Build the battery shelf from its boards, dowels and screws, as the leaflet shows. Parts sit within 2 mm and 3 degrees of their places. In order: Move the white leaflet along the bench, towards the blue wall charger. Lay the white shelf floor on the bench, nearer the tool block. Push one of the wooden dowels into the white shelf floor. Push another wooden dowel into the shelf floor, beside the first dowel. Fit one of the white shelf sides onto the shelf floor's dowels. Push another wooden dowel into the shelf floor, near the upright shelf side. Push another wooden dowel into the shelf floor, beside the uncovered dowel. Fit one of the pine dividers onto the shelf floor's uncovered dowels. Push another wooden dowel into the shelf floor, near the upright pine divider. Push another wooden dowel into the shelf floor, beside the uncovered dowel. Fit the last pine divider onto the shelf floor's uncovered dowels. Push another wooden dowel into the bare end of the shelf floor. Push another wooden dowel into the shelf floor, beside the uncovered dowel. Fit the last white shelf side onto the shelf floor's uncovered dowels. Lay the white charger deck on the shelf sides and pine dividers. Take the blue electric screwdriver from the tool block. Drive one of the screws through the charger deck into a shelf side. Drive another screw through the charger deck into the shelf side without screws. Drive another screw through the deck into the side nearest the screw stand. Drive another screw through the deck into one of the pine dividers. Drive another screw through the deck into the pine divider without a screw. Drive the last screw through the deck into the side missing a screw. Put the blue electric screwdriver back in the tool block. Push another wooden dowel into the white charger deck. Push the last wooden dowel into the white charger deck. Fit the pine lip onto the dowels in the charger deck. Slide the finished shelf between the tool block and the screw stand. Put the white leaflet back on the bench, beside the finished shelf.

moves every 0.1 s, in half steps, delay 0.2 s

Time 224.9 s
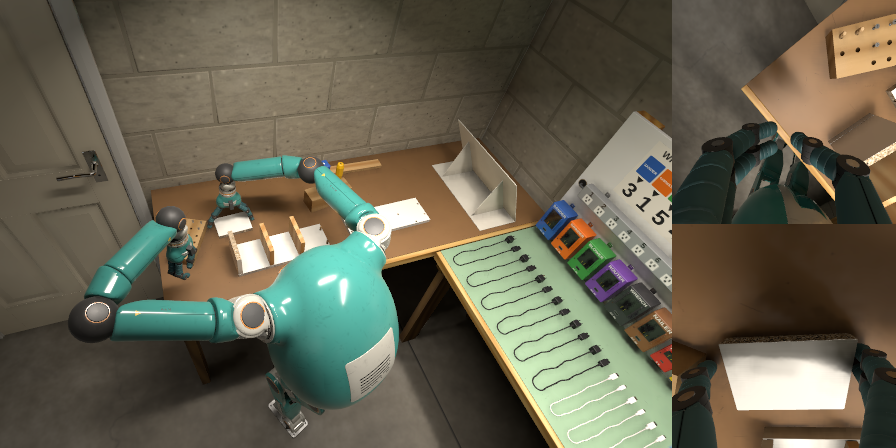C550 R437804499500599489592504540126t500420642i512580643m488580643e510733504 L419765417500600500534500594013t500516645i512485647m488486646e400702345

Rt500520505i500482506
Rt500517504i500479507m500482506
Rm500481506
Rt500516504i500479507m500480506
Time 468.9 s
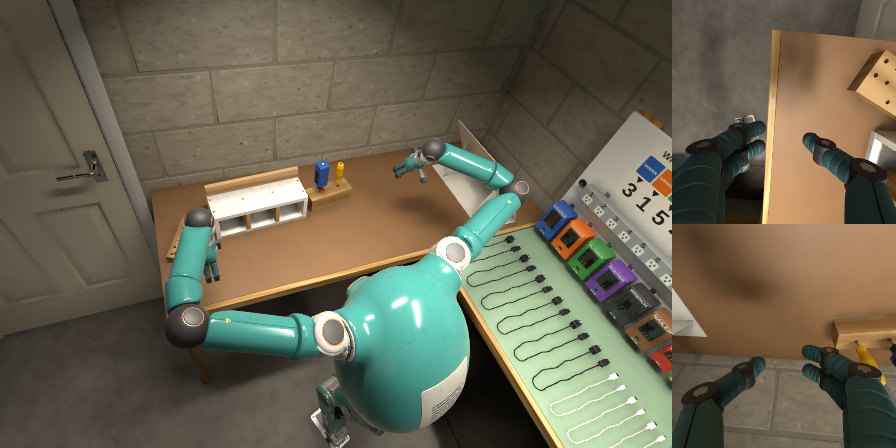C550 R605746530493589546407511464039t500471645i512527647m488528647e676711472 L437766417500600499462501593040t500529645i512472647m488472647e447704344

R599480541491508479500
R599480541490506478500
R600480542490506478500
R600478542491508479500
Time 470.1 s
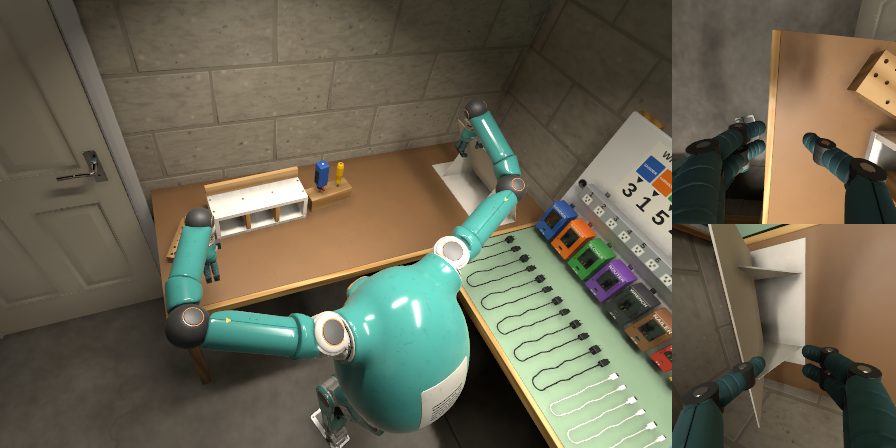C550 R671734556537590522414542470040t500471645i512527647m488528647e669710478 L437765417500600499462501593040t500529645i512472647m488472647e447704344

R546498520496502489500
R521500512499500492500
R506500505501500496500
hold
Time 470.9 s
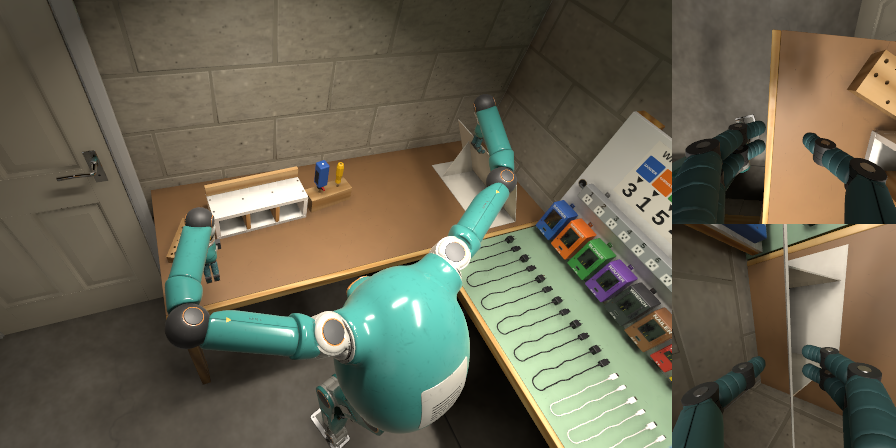C550 R685734562546587517418549470040t500471645i512527647m488528647e665708482 L437765417500600499462501593040t500529645i512472647m488472647e447704344

R499514502
R499530502
R503538503
R509538505
R515532504
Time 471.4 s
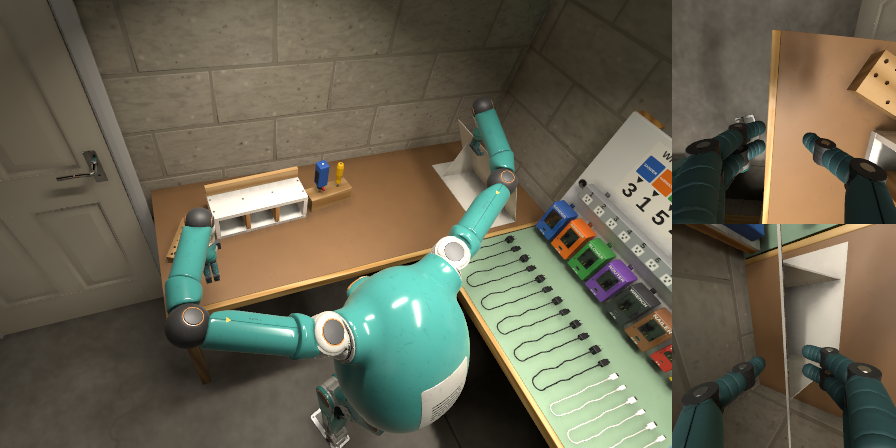C550 R685739562547587517418550470040t500471645i512527647m488528647e666710481 L437765417500600499462501593040t500529645i512472647m488472647e447704344

R515526504
R509516502
hold
hold
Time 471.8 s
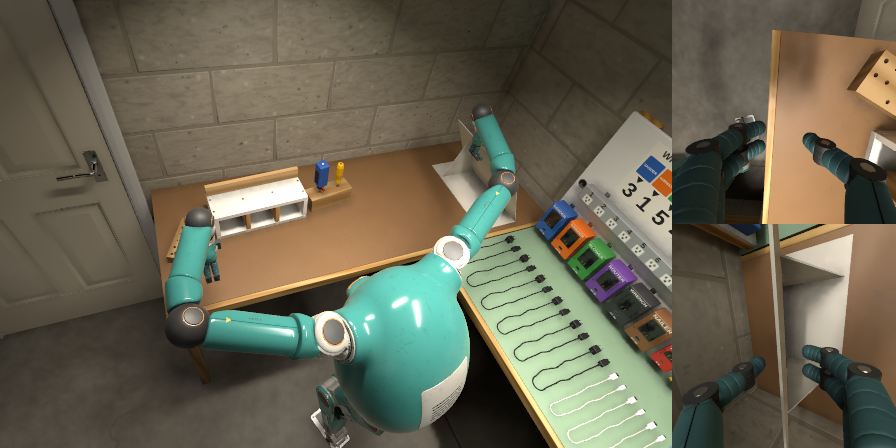C550 R688745563547587517418550471040t500471645i512527647m488528647e667711481 L437765417500600499462501593040t500529645i512472647m488472647e447704344

Rt500504500i500495500m500495500
Rt500505500
Rt500505500i500494500m500495500
Rt500505500i500494500m500494500
Rt500505500i500494500m500495500
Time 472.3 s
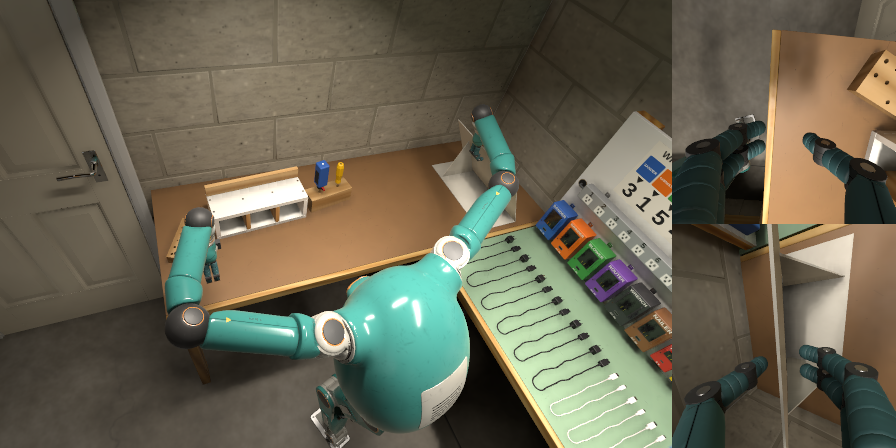C550 R688745563546587517418549471031t500475645i512523647m488524647e667711481 L437765417500600499462501593040t500529645i512472647m488472647e447704344

Rt500505500i500494500m500494500
Rt500505500i500494500m500494500
Rt500505500i500494500m500494500
Rt500505500i500494500m500494500
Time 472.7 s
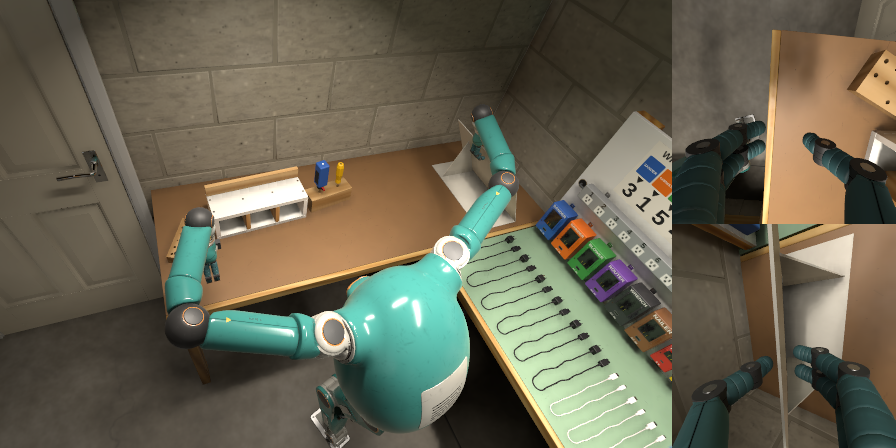C550 R688745563546587517418549471019t500481645i512517647m488517647e667711481 L437765417500600499462501593040t500529645i512472647m488472647e447704344

Rt500505500i500494500m500494500
Rt500505500i500494500m500494500
Rt500505500i500494500m500494500
Rt500501500i500494500m500494500
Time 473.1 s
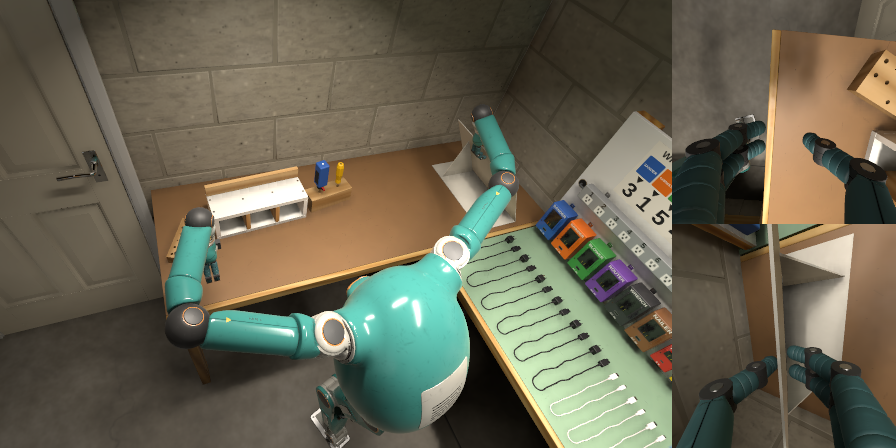C550 R688745563546587517418549471007t500486646i512510647m488511647e667711481 L437765417500600499462501593040t500529645i512472647m488472647e447704344

Rt500504499i500497499m500497499
R502500501t500514493i500490495m500490495
R512494505t500526485i500482489m500482489
R526486509t500533478i500475484m500476485
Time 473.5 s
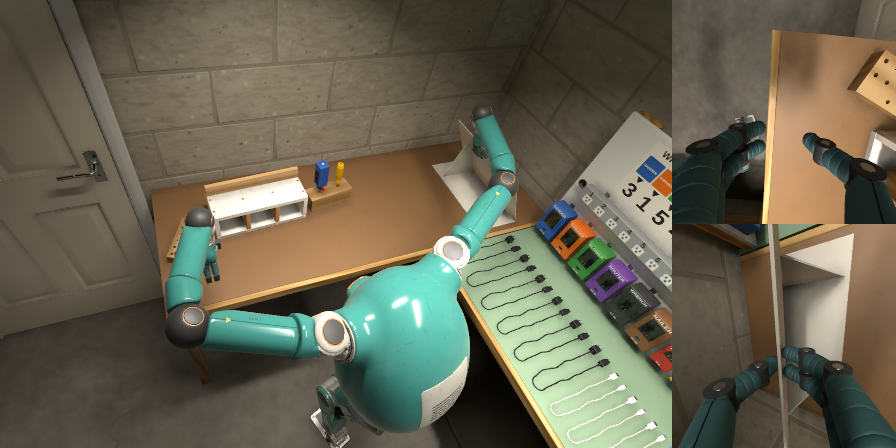C550 R688745563546587517418549471000t500489645i512505646m488505646e667711481 L437765417500600499462501593040t500529645i512472647m488472647e447704344

R534480513t500531479
R537478512i500475485
R538478514
R537478512
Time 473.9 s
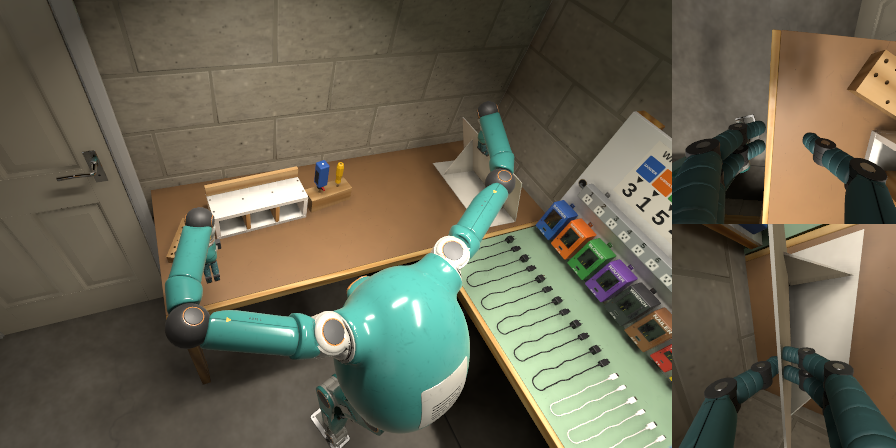C550 R693742565546587517418549470000t500491644i512504646m488504645e665711483 L437765417500600499462501593040t500529645i512472647m488472647e447704344

R526470509
R510464503
R483468496
R461478491500502497500
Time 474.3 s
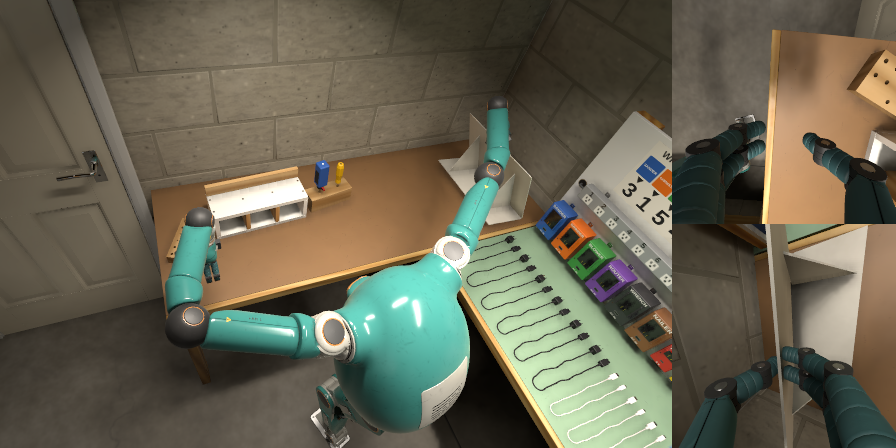C550 R700736568545587517418549470000t500491644i512504645m488504645e654709489 L437765418500600499462501593040t500529645i512472647m488472647e447704344

R445488485501504498500
R432496482501506498500
R426500479500506500500e522494480
R426500479
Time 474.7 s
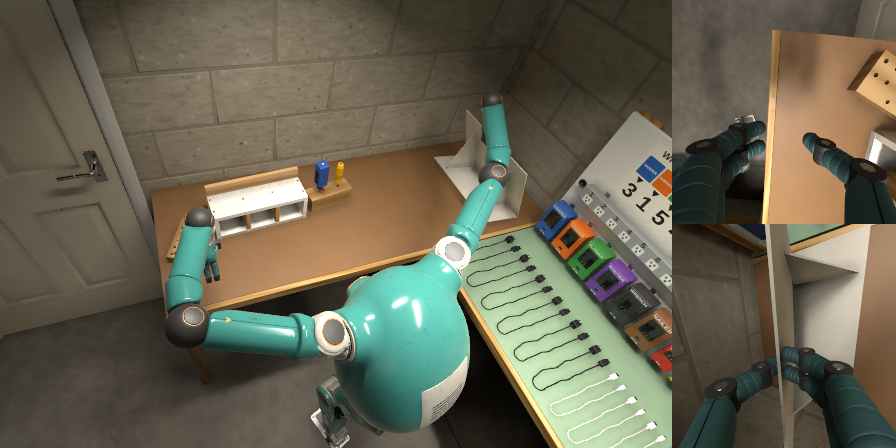C550 R691733565547587517418550472000t500491644i512504645m488504645e659708486 L437765417500600499462501593040t500529645i512472647m488472647e447704344

R426498479500504500500
R426498479500504500500
R426500479499504502500
R426500479499504502500
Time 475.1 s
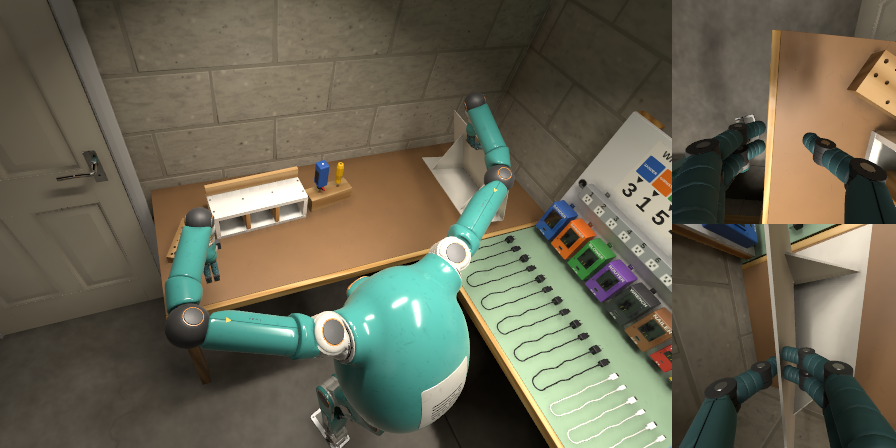C550 R673733560548587515417550475000t500491644i512504645m488504645e662707483 L437765417500600499462501593040t500529645i512472647m488472647e447704344

R426500479500506500500
R426500479
R427498481502504501500
R427498481502504501500e479482506
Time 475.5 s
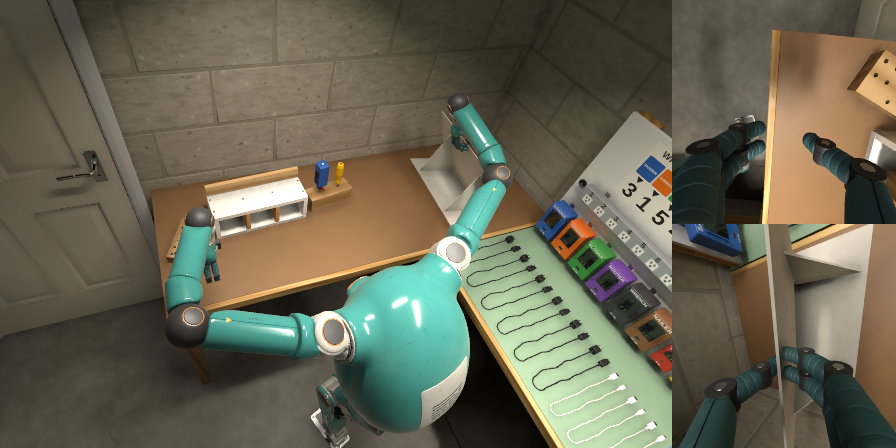C550 R657733555548587513416550477000t500491644i512504645m488504645e660707485 L437765417500600499462501593040t500529645i512472647m488472647e447704344

R427498478500504500500e473470504
R427496475500506500500e472468502
R432498472499508502500e473470501
R438498468500510503500e476470498
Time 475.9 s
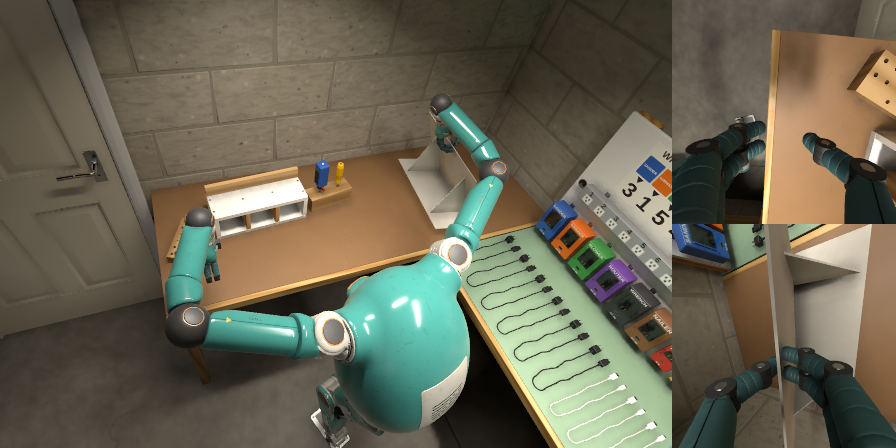C550 R641733551548587512415550481000t500491644i512504645m488504645e655702486 L437766417500600499462501593040t500529645i512472647m488472647e447704344

R446498465502518504500e477470496
R454498464502526507500e478470495
R460498461502530507500e482472493
R459498458502530507500e485476493
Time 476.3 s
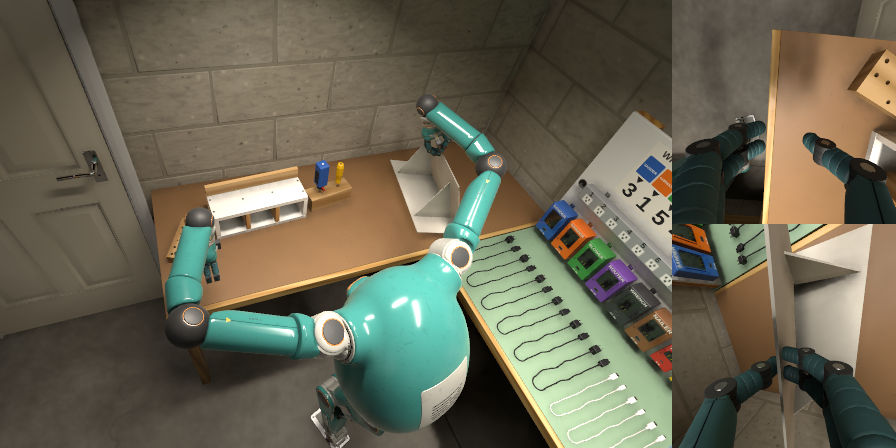C550 R630733544547588507413548490000t500491644i512504645m488504645e651697485 L437765418500600499462501593040t500529645i512472647m488472647e447704344

R459498455502530507500e489478491
R461498454502532507500e489478491
R462498455502532507500e492482491
R462498455502530507500e495488493
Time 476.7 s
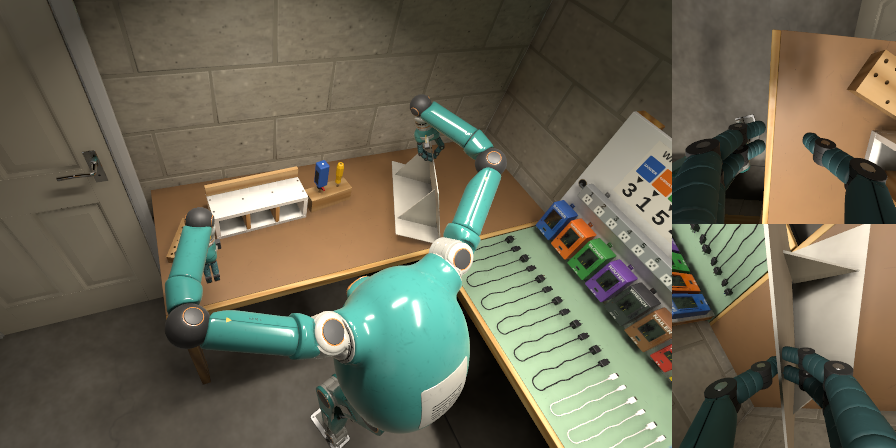C550 R622733535543590498411543511000t500491644i512504645m488504645e648692484 L437765417500600499462501593040t500529645i512472647m488472647e447704344

R463498453502530507500e498490493
R462498452504532508500e500490494
R461498454504532508500e501494496
R462498455502530507500e501500498
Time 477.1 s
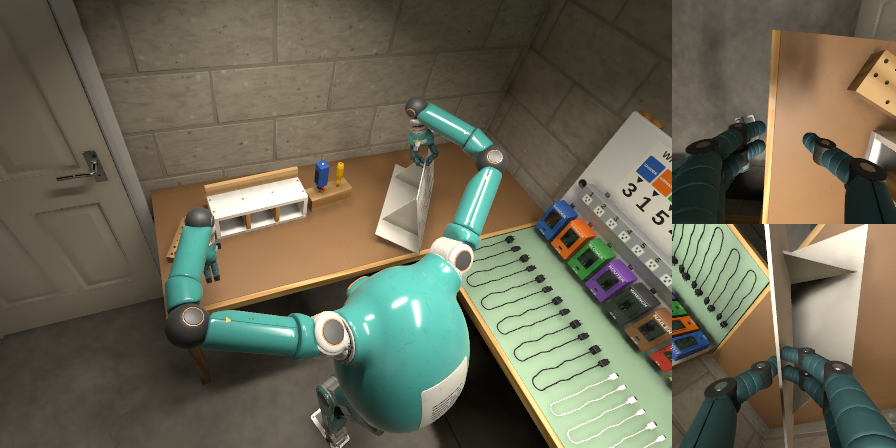C550 R612733523537592490414538535000t500491644i512504645m488504645e647688482 L437765418500600499462501593040t500529645i512472647m488472647e447704344

R462500455502530507500e503506503
R462500455502530507500e506512505
R462498452502532507500e508514506
R462498452502532507500
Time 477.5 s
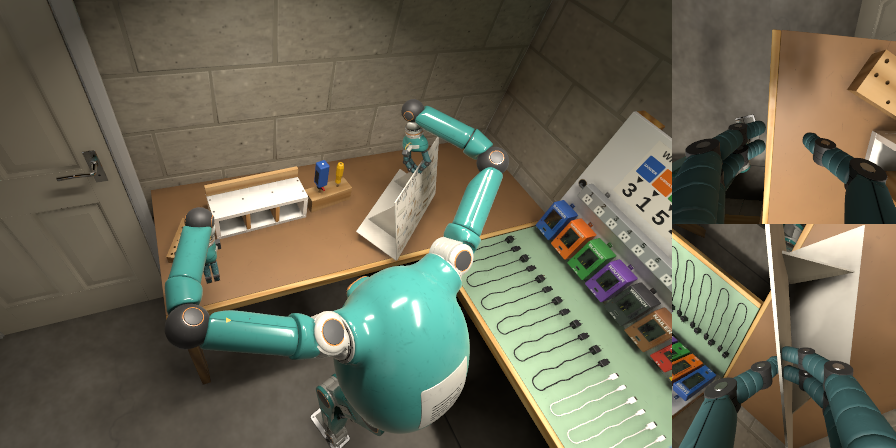C550 R604733513529594484422533554000t500491644i512504645m488504645e648689482 L437765418500600499462501593040t500529645i512472647m488472647e447704344

R461498454501532508500
R459500455501530508500e503506503
R458498454500526506500
R455498454500524503500
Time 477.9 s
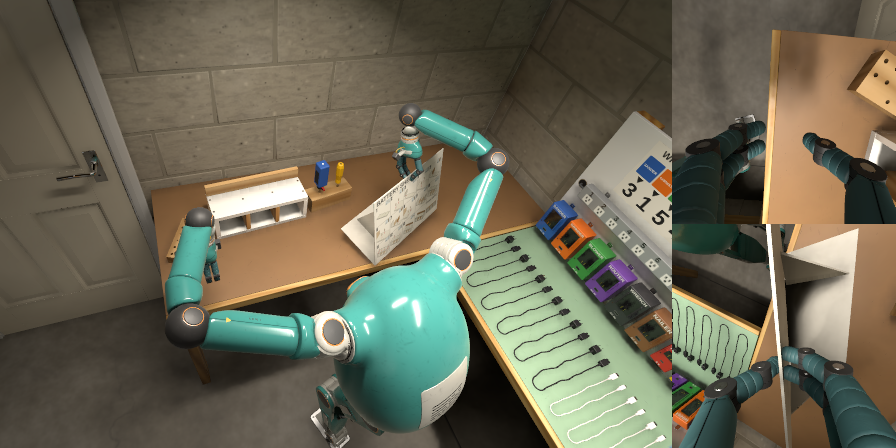C550 R596733504521596480434529569000t500491644i512504645m488504645e649690482 L437765417500600499462501593040t500529645i512472647m488472647e447704344

R447498451499522502500
R445498451497518500500
R445498451497516500500
R443498450497516500500
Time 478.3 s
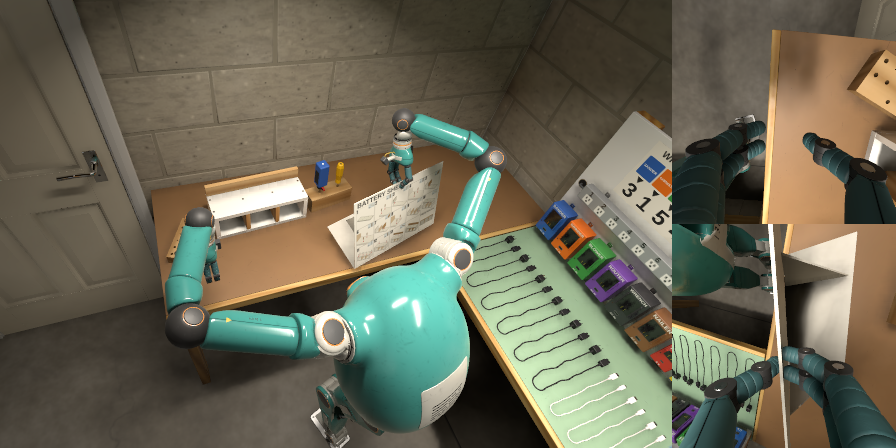C550 R586733494516596477446528580000t500491644i512504645m488504645e647689483 L437765417500600499462501593040t500529645i512472647m488472647e447704344

R443498450496518499500
R442498451496518499500
R443498452497516500500e462492505
R445498451497516500500e463500510
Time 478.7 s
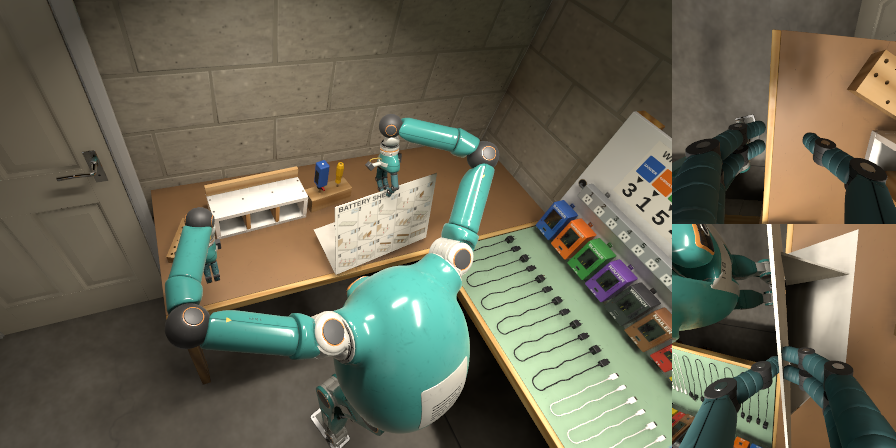C550 R572733481514595472459531586000t500491644i512504645m488504645e637684483 L437765417500600499462501593040t500529645i512472647m488472647e447704344

R445498451497518500500
R443498452497518500500
R442498451496516499500e454498505
R442498451494516500500e454500505
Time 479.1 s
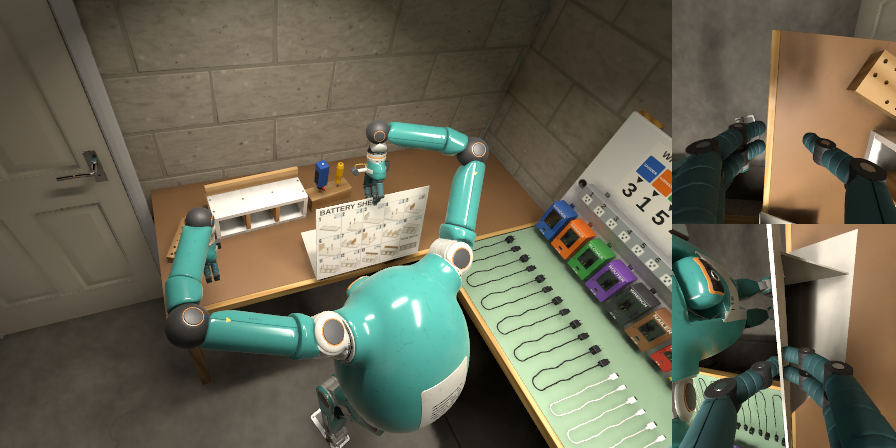C550 R560733471511595469470532590000t500491644i512504645m488504645e628683484 L437765418500600499462501593040t500529645i512472647m488472647e447704344

R443498450496516502500e455504507
R445496451497516500500e453500503
R445498451496518499500e452498498
R443498452496518499500e452504501
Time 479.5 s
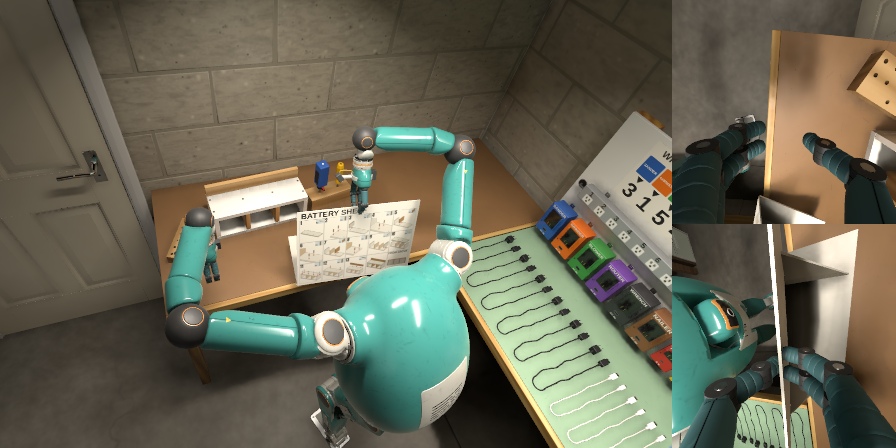C550 R549732461507594466479534592000t500491644i512504645m488504645e620683485 L437765418500600499462501593040t500529645i512472647m488472647e447704344

R454500461497514500500
R468498473499510502500
R484498484
hold
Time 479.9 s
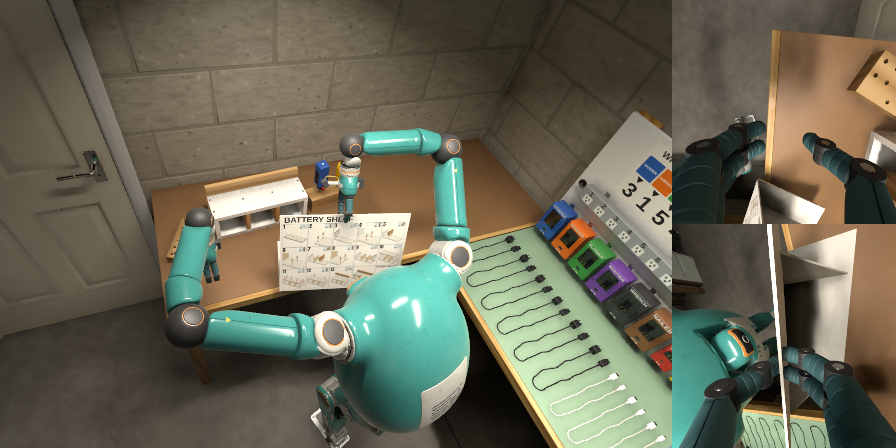C550 R537733451504593464491536593000t500491644i512504645m488504645e608683485 L437766417500600499462501593040t500529645i512472647m488472647e447704344

hold
hold
B504499505
R500498500498500499500 B516497518
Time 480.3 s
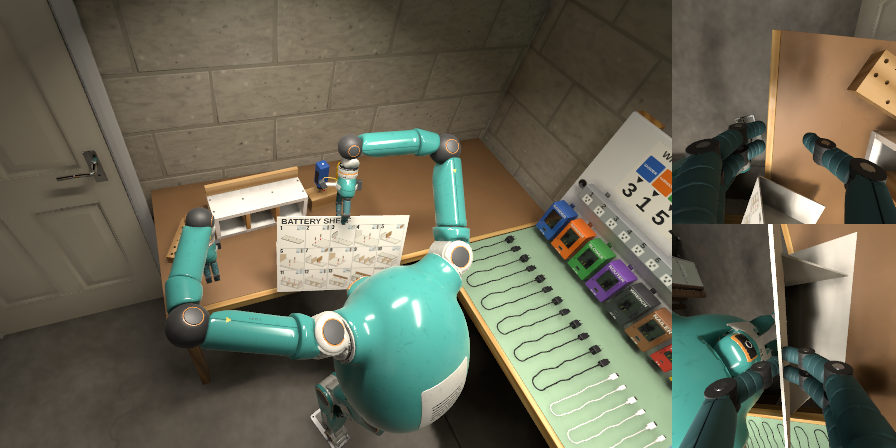C550 R537732450504593464491536593000t500491644i512504645m488504645e608683485 L437766417500600499462501593040t500529645i512472647m488472647e447704344

B531495535
B545493550
B553492559
B553493559
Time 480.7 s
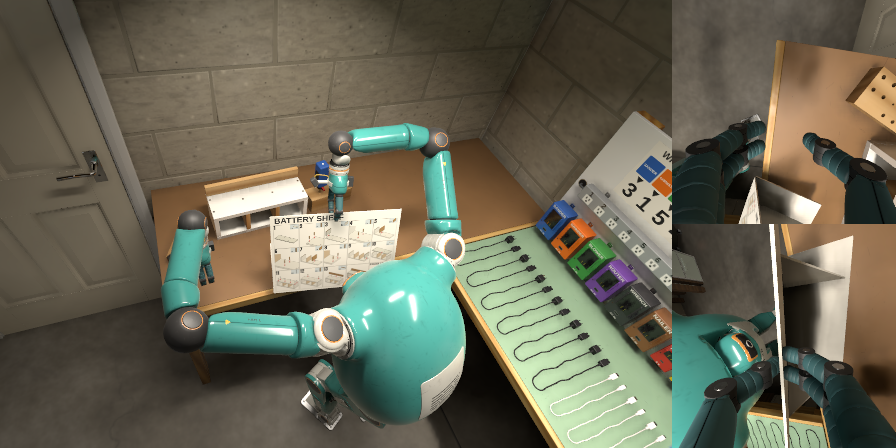C550 R525732456507593464483537591000t500491644i512504646m488504645e592683497 L429765414500600500454500589040t500529645i512472647m488472647e445704342

B546494552
B533495539
B517497521
R507496495
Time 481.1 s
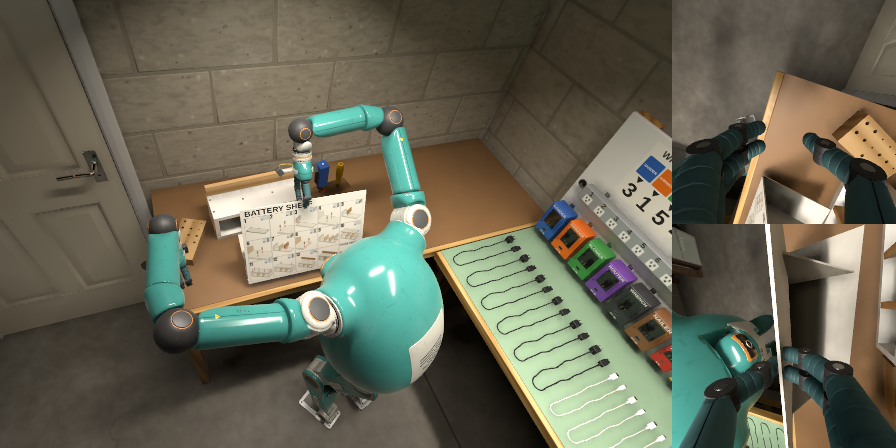C550 R502733466513593465469537588000t500491644i512504646m488504645e563683516 L414766409500600499440501580040t500529645i512472647m488472647e442704340

hold
hold
hold
hold
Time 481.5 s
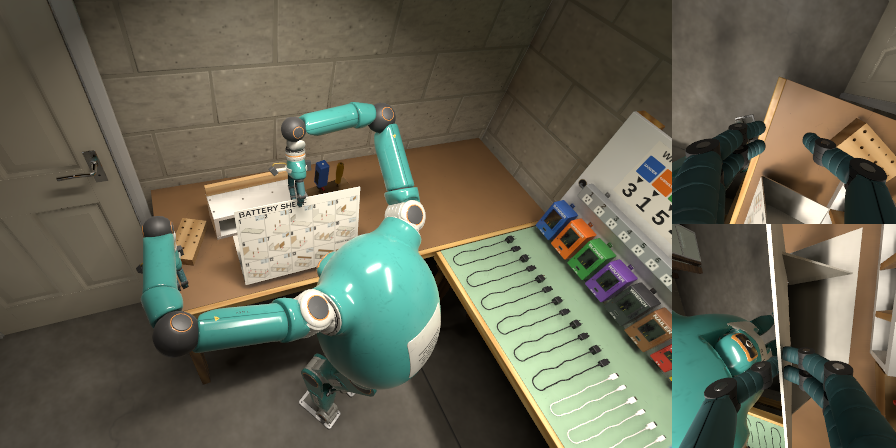C550 R502732465513593466468537587000t500491644i512504646m488504645e562683516 L414765407500600499440500580040t500529645i512472647m488472647e442704339

hold
hold
R502500499
R500508500
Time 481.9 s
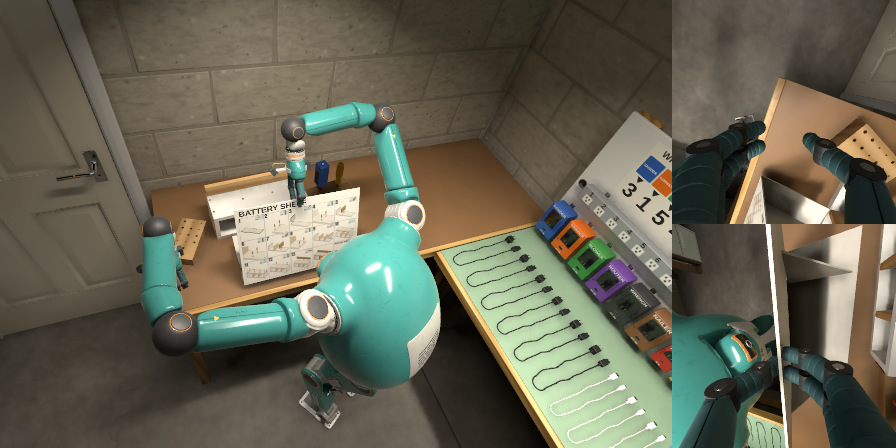C550 R502732465513593465468537587000t500491644i512504646m488504645e561683517 L414766408500600499440501580040t500529645i512472647m488472647e442704340

R498514501
R496518505
R496518508497500500500
R493514517494500499500
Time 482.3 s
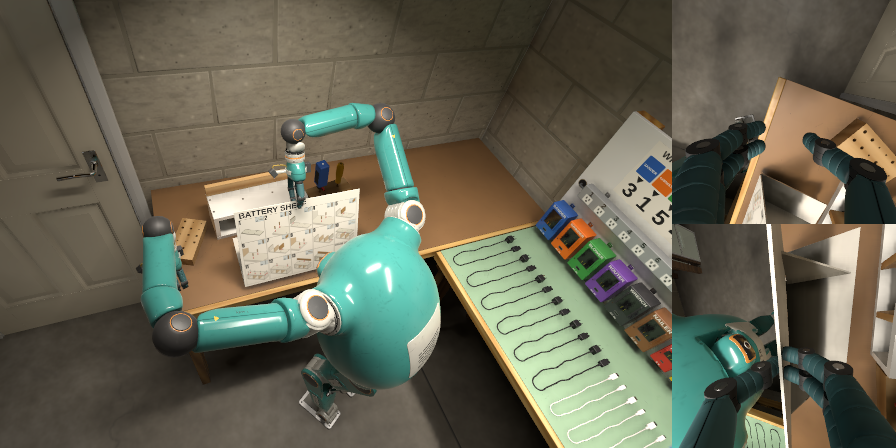C550 R501735466513593466468537587000t500491644i512504646m488504645e561684517 L414766408500600499440501580040t500529645i512472647m488472647e442704340

R490512527493500497500t500530481i500474484m500476486
R490510531493500497500
R490512531493500497500
R490512531493500497500
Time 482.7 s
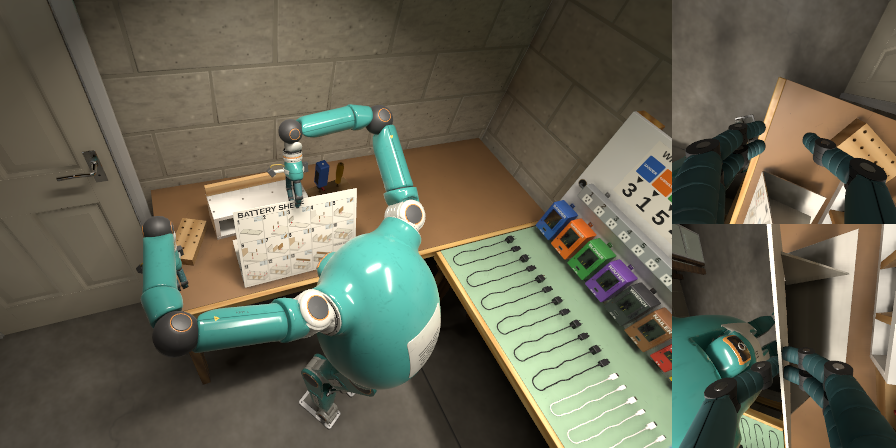C550 R500738470514591462469541586000t500491644i512504645m488504645e560687519 L414765408500600499440501580040t500529645i512472647m488472647e442704340

R489512530493500497500
R489512530493500497500
R491514529493500497500
R491514526493500497500
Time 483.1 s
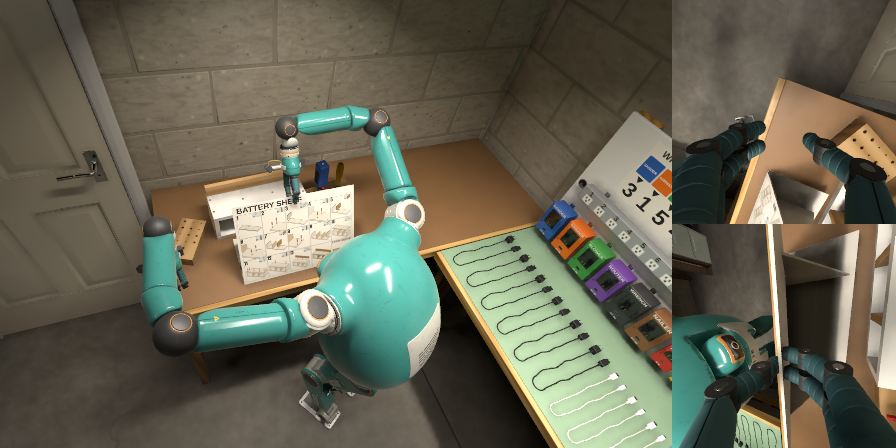C550 R497741476516589457469545584000t500491644i512504646m488504645e560691522 L414765408500600499440501580040t500529645i512472647m488472647e442704340

R493514522493500497500t500523487i500480489m500481490e496512505
R496510512t500508496i500493497m500493497e497506502
Rt500499500i500501500m500501500
Rt500498500i500502500m500502500
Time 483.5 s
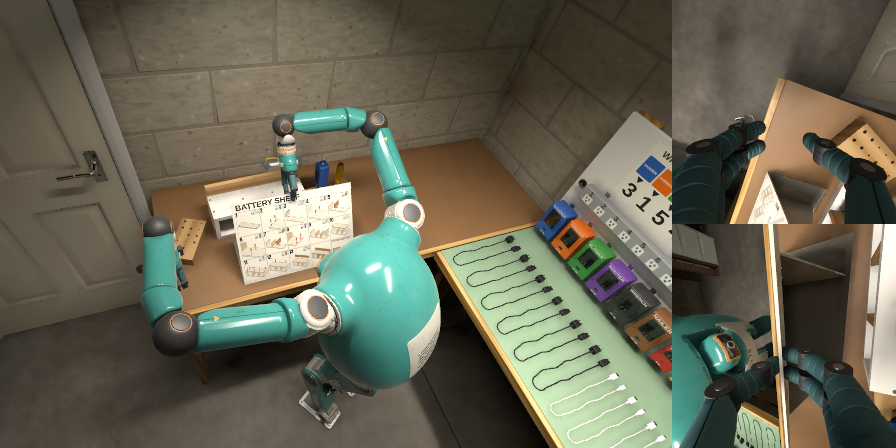C550 R496744482517586453470550581000t500490644i512504646m488505645e558695524 L414766408500600499440501580040t500529645i512472647m488472647e442704340

Rt500497500i500503500m500503500
Rt500496500i500504500m500504500
Rt500487500i500516500m500516500
Rt500489501i500518500m500517500
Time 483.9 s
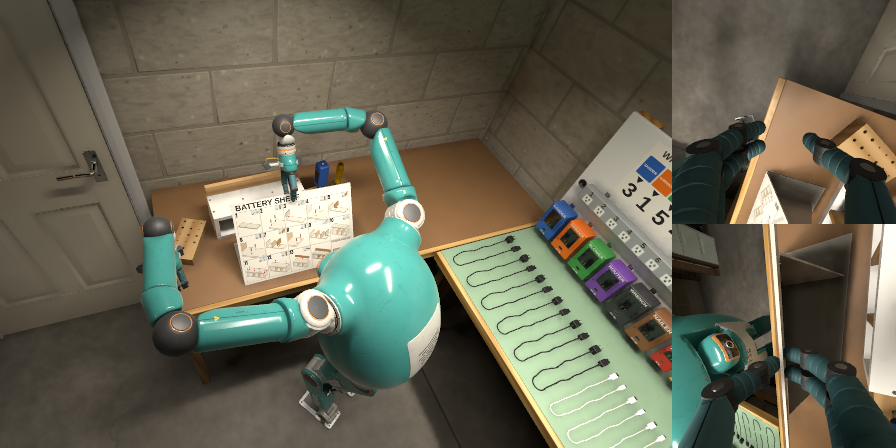C550 R496744482517587453470550581004t500487645i512508646m488508646e558695524 L414766408500600499440501580040t500529645i512472647m488472647e442704340

Rt500492501i500513501m500513501
Rm500505501
Ri500501500
hold
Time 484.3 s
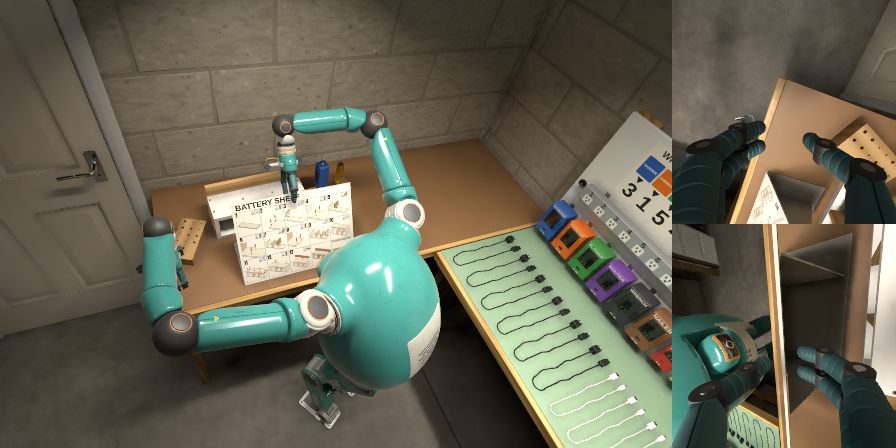C550 R496744481517587453470550581030t500476646i512523647m488523647e558695524 L414766408500600499440501580040t500529645i512472647m488472647e442704340

hold
R496484508
R494470516
R492460520
R492458520
R495454511
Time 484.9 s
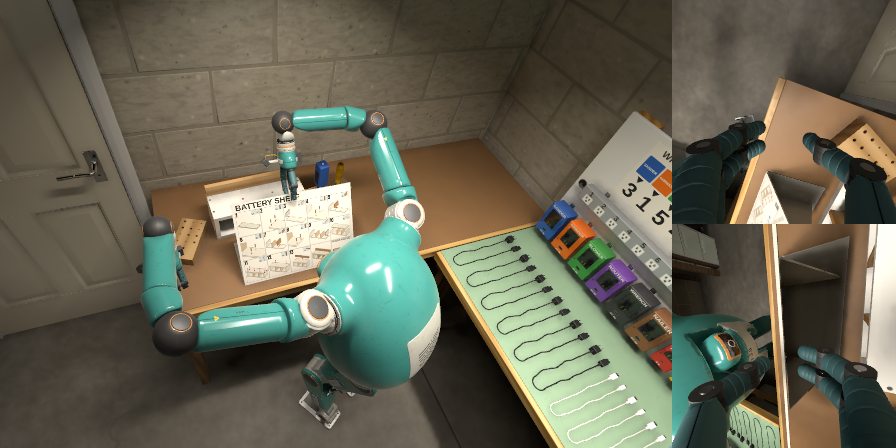C550 R495739484517587453470550581030t500476646i512523646m488523647e558694523 L414765408500600499440501580040t500529645i512472647m488472647e442704340

R500450503t500496500i500504500m500504500e497480485
R500454497t500490500i500510500m500510500e499478484
R501464494
R502480496
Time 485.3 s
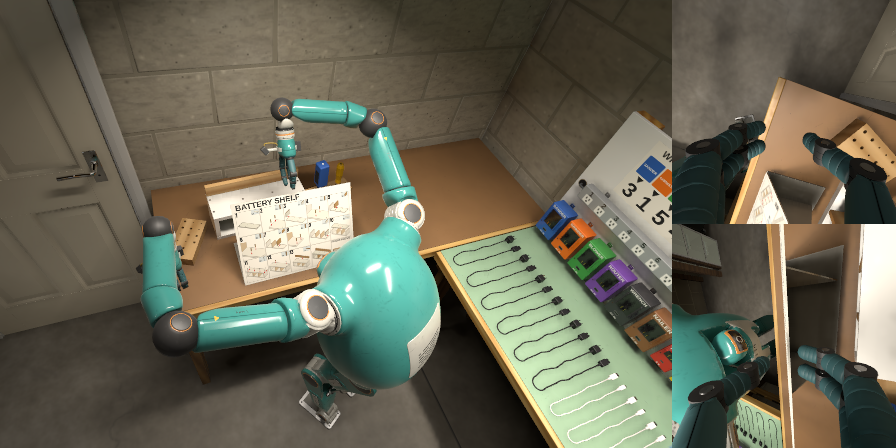C550 R494729486517587453470550581033t500475646i512525646m488524647e557690520 L414766408500600499440501580040t500529645i512472647m488472647e442704340

hold
hold
hold
hold
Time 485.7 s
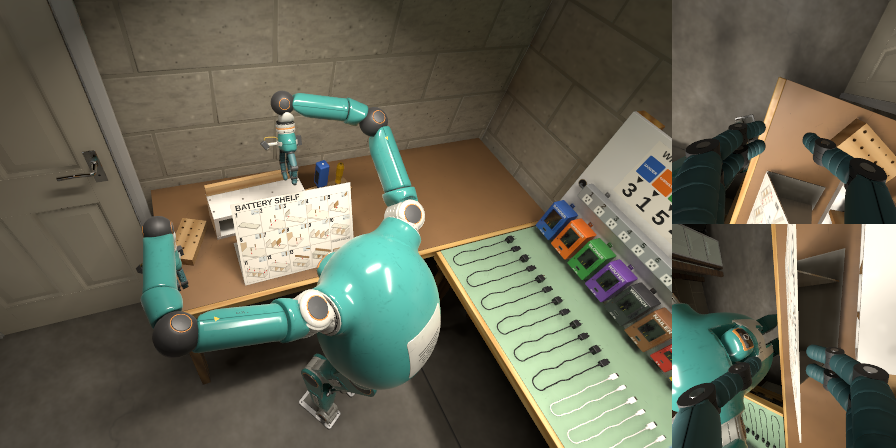C550 R494726485517587453470550581049t500466646i512533646m488532647e557689519 L414765408500600499440501580040t500529645i512472647m488472647e442704340

hold
hold
hold
hold
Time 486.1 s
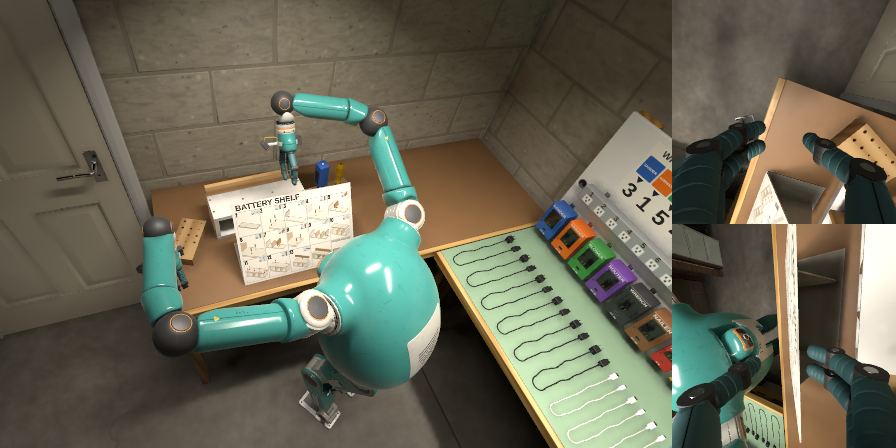C550 R494726485517587453470550581049t500466646i512533646m488533647e557689519 L414765408500600499440501580040t500529645i512472647m488472647e442704340

hold
hold
hold
hold
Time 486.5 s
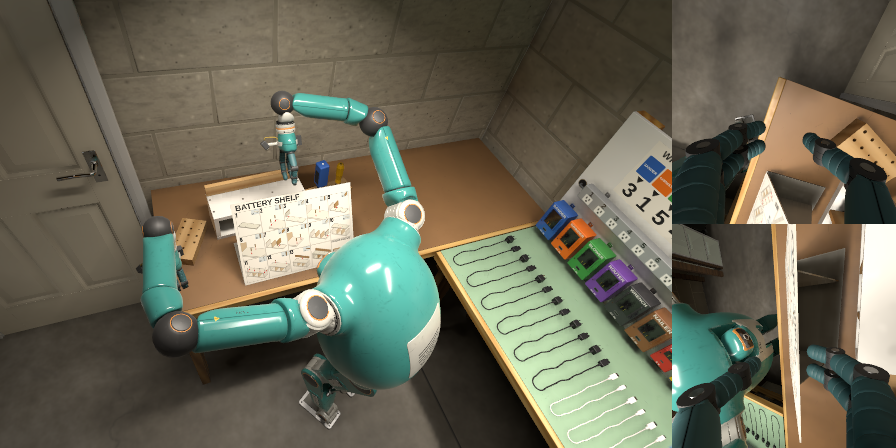C550 R494726485517587453470550581049t500466646i512533646m488533647e557689519 L414765408500600499440501580040t500529645i512472647m488472647e442704340

done
